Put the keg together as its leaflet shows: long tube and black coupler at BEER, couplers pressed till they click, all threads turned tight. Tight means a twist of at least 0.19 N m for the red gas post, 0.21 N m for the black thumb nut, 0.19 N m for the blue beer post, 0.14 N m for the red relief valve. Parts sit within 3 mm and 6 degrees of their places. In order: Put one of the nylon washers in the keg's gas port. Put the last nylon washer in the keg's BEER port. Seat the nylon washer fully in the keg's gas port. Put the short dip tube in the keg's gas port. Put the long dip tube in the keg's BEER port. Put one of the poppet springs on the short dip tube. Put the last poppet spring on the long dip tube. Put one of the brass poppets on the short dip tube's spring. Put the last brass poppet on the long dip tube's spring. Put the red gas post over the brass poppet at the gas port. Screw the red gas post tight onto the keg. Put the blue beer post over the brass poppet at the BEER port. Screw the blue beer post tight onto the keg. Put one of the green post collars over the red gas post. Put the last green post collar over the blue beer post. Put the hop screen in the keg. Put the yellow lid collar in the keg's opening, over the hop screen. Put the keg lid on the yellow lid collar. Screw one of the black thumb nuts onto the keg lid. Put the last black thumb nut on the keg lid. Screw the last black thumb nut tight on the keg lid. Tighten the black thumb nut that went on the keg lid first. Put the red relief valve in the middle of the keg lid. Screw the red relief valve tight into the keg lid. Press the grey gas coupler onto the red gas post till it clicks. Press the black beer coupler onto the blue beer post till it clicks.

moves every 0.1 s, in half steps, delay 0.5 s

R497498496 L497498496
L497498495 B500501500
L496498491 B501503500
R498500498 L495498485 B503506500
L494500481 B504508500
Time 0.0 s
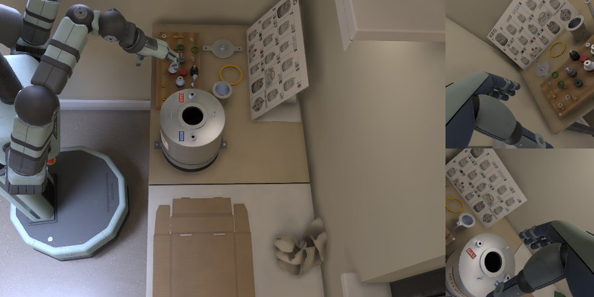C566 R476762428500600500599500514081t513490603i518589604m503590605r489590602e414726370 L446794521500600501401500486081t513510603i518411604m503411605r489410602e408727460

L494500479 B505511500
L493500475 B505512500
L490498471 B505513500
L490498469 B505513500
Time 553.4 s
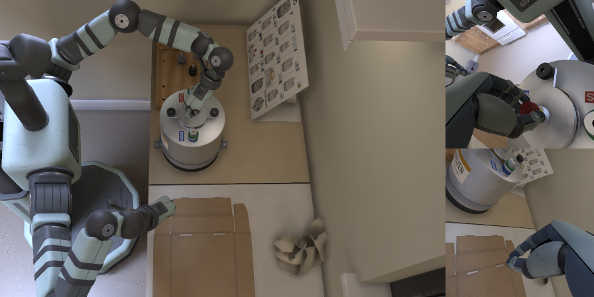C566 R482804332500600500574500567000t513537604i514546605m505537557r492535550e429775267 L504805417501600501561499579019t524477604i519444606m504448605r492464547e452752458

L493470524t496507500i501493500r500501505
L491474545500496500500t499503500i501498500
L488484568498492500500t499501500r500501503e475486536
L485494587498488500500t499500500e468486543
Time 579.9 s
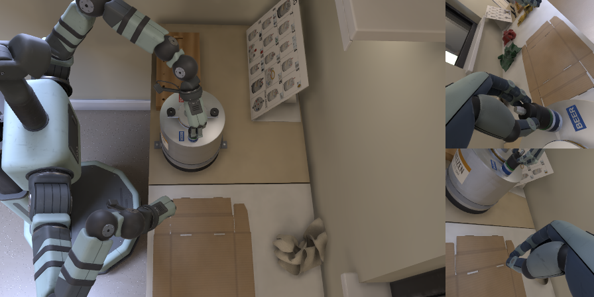C566 R483804333500600500574500567000t513537604i514546605m505537557r492535550e429775267 L505801398505600495462507592018t513478604i520448605m505447605r492464547e434734456

L496524503t505465483
L496528503
L497532505
L497536505
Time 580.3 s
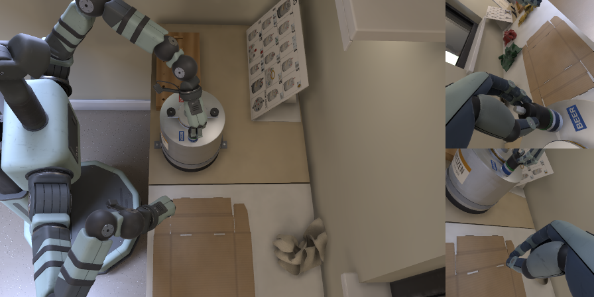C566 R482804333500600500574500567000t513537604i514546605m505537557r492535550e429775267 L505802398506600494462508592017t513477604i521449605m506446605r492464547e434734456

L499542504
L497546505t505465483i494515493m499518492
L502500502500500500500t505467485i495514494m499517493
L500500502503500504500t504472488i496512495m499514494
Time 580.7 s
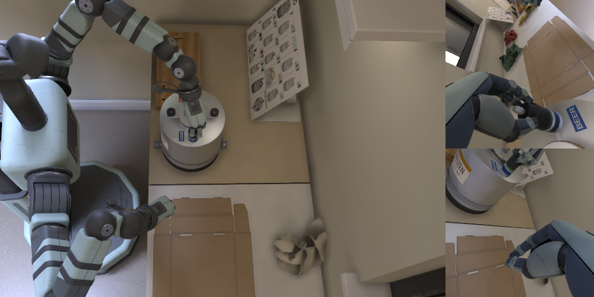C566 R482804333500600500574500567000t513537604i514546605m505537557r492535550e429775267 L505802398507600494462509592016t512477604i523451605m505446605r492464547e434734456

hold
Lt504470488r500500501
hold
Lt505468486i496513494m499515493
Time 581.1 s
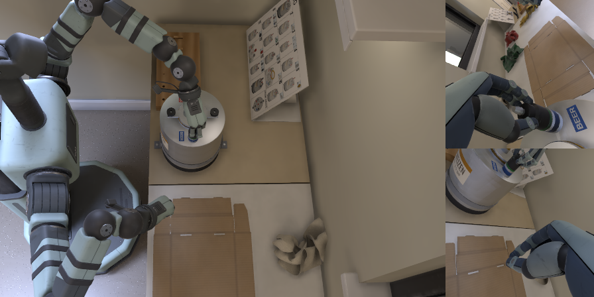C566 R482804333500600500574500567000t513537604i514546605m505537557r492535550e430775267 L504802398508599493462509592016t511477604i521450605m506446604r492464547e434734456

L500504502500500502500
L499500504t505467485i496514494m500516493
L501498504t506466484i497515494
L501496504
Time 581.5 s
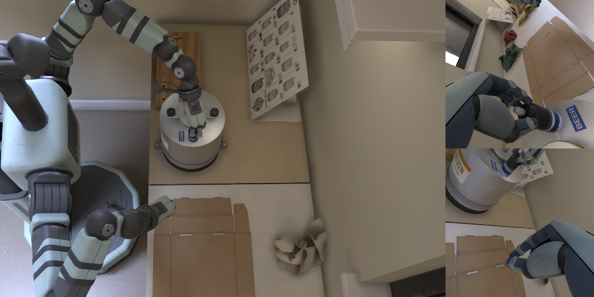C566 R482804333500600500574500567000t513537604i514546605m505537557r492535550e429775267 L504802398506600494463508592016t512477604i521450605m505447605r492464547e434734456

L498492502t505464483i497517493m499517492r500500499
hold
hold
hold
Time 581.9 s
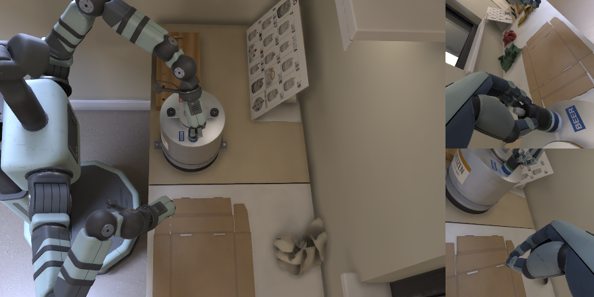C566 R482804332500600500574500567000t513537604i514546605m505537557r492535550e429775267 L504802398506600494463508592017t511477604i520449605m505447605r492464548e434734456

L496498501
hold
hold
hold
